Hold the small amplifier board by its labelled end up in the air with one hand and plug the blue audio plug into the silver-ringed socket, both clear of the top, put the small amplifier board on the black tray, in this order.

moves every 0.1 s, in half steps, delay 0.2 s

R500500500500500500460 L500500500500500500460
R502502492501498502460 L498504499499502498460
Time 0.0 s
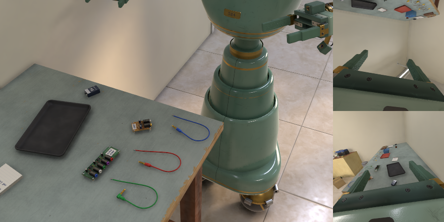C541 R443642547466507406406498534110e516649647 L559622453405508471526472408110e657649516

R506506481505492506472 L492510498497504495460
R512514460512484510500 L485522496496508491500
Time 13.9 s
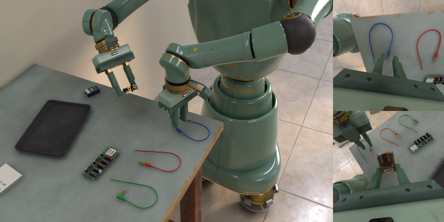C541 R463680476535576445417498445039e439670571 L502697459500600500429501430024e570621450

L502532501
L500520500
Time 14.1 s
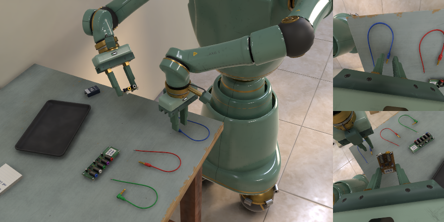C541 R463680476535576445417498445039e439670571 L502701459500600501428501430024e570623450

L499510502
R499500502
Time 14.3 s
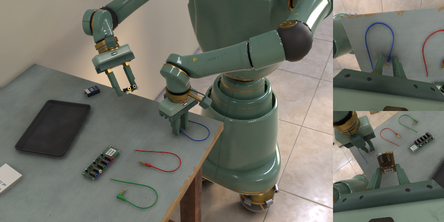C541 R463680476535576445417498445039e439670571 L502705459501600501428501430024e569626450

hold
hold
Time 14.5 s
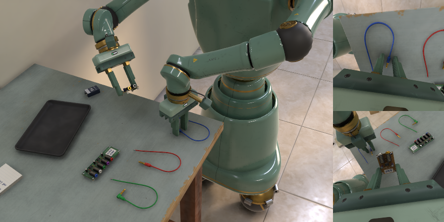C541 R463680476535576445417498445039e439670571 L502705459500600500428500430024e569626450

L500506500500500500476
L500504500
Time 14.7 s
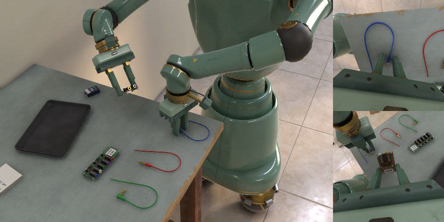C541 R463680476535576445417498445039e439670571 L502705459500600500428500430024e569626450

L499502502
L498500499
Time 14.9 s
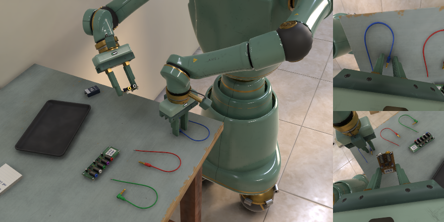C541 R463680476535576445417498445039e439670571 L502705459500600500428500430011e569626450

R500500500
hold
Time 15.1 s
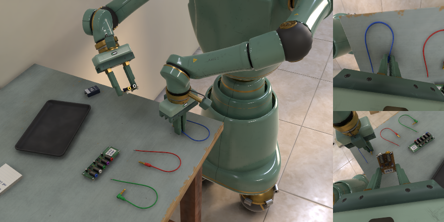C541 R463680476535576445417498445039e439670571 L502705459500600500428500430007e569626450

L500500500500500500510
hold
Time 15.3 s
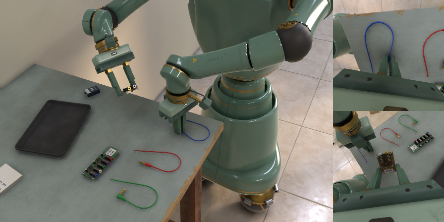C541 R463680476535576445417498445039e439670571 L502705459500600500428500430007e569626450

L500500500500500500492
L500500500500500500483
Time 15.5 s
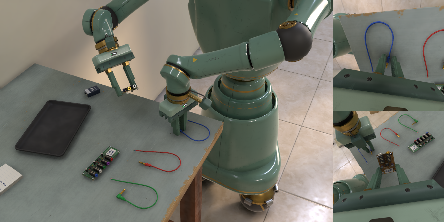C541 R463680476535576445417498445039e439670571 L502705459500600500428501430017e569626450

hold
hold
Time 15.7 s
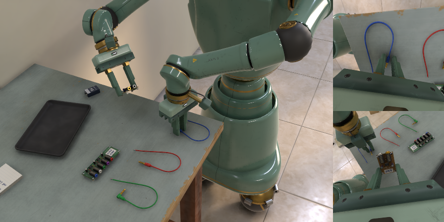C541 R463680476535576445417498445039e439670571 L502705459500600500428501430008e569626451

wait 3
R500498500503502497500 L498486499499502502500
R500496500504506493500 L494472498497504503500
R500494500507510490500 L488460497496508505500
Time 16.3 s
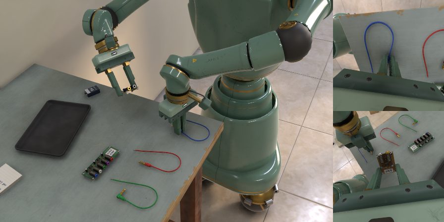C541 R463680476535576445417498445039e439670571 L502705459500600500428501430007e569626451

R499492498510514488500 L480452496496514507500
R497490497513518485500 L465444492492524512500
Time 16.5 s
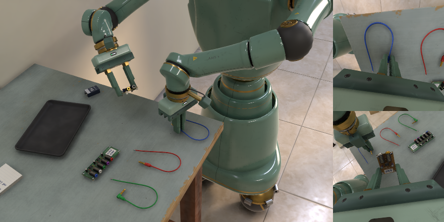C541 R463680476536576446416501446039e439670570 L501703459499600500427499432007e570624450

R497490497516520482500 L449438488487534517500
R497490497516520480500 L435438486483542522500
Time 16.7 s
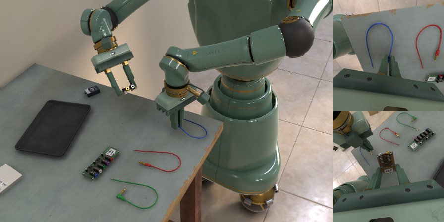C541 R463679476536576446413507451039e439670569 L499698458497600498424496435007e570622451

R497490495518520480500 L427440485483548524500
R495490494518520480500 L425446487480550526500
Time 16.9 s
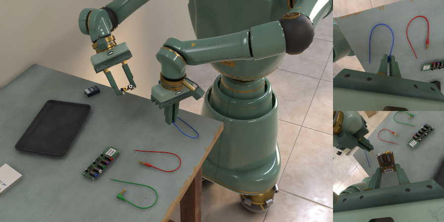C541 R462678476537577448411515458039e440669568 L494692457490599495417489445007e569620451

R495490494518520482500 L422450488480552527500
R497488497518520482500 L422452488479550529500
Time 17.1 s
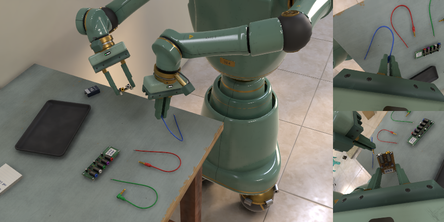C541 R462677475540577450409524466039e440668566 L486685455481598491411479461007e568620452

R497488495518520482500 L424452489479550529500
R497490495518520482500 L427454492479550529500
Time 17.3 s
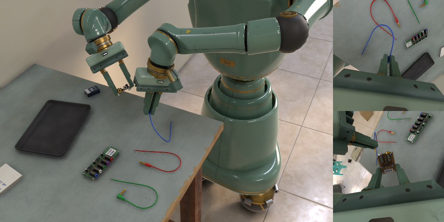C541 R461676474541577452409533474039e440668564 L478680454470595489407468480007e566621453

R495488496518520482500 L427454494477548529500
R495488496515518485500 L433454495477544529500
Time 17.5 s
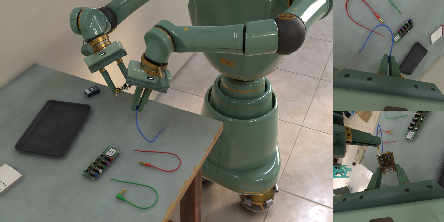C541 R461675474543577454410540484039e440667563 L470675452459590489409458499007e565622453

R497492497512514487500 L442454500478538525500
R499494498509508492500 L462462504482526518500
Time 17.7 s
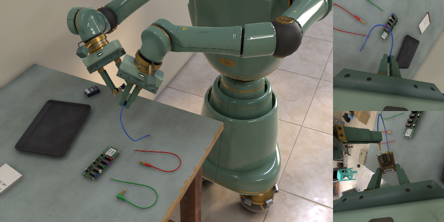C541 R460674473545577455412547493039e440666561 L463671452448585490415450518007e563625454

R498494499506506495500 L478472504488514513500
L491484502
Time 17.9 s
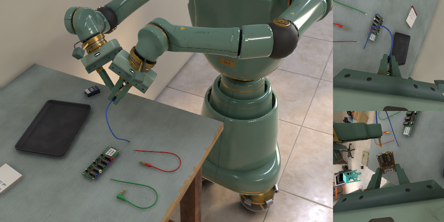C541 R460673473546577456414551500039e440665560 L456666451440579492424445534007e562626455

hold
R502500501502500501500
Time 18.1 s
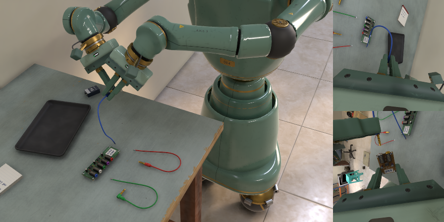C541 R459673473547577457415553503039e440664559 L454663452436576492428444541007e561626455

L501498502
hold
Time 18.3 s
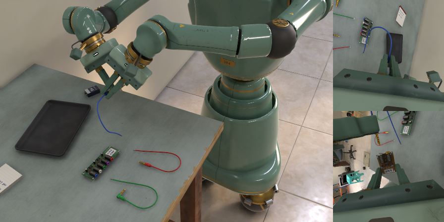C541 R459673473547577457415553504039e440664559 L453662451435575492429443541007e561626455

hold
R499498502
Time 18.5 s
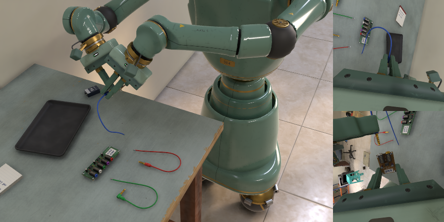C541 R459673473547578458415553504039e440664559 L453662452435575492429443541007e561626455

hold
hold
